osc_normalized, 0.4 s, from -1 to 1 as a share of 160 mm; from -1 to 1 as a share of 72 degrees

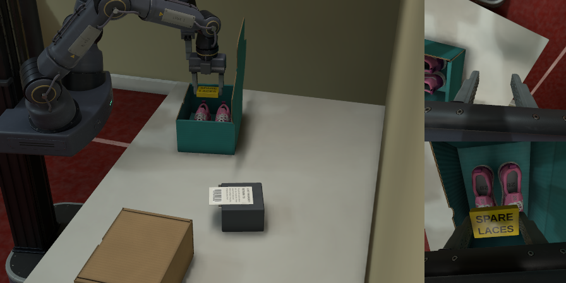R 530 -17 158, 0 0 -100, 100 -1 0, 69. L 433 206 187, 0 0 -100, -15 99 0, 50. Base. Camera 776 -1742 1046, -12 84 -53, 99 13 -2

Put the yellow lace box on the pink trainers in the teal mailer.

[0.024, 0.003, -0.181, 0.000, 0.000, 0.000, -0.21, 0.000, 0.000, 0.000, 0.000, 0.000, 0.000, 0.10, 0.000, 0.000, 0.000]
